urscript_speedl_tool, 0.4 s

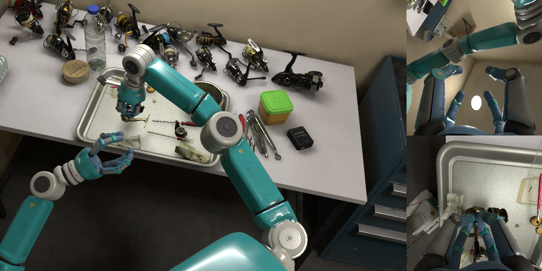R -97 1008 904, -15 99 2, 75 10 66, 4, tips 0 -5 123, 7 0 122, 0 12 123, -9 0 122. L -82 899 691, 84 -38 39, -43 -4 90, 57, tips 0 35 123, 36 0 123, 0 -35 123, -35 0 123. Camera 1097, 10 77 64, 99 -13 0

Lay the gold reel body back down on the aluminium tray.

speedl(in_tool([0.015, -0.007, 0.036, -0.02, 0.02, 0.00]), a=5) # right
rq_move(255) # right
set_thumb([-0.003, -0.001, -0.001]) # right
set_index([0.000, 0.000, 0.000]) # right
set_middle([0.000, 0.000, 0.000]) # right
set_ring([0.000, 0.000, 0.000]) # right
speedl(in_tool([0.000, 0.000, 0.000, 0.00, 0.00, 0.00]), a=5) # left
rq_move(139) # left
set_thumb([0.000, 0.000, 0.000]) # left
set_index([0.000, 0.000, 0.000]) # left
set_middle([0.000, 0.000, 0.000]) # left
set_ring([0.000, 0.000, 0.000]) # left
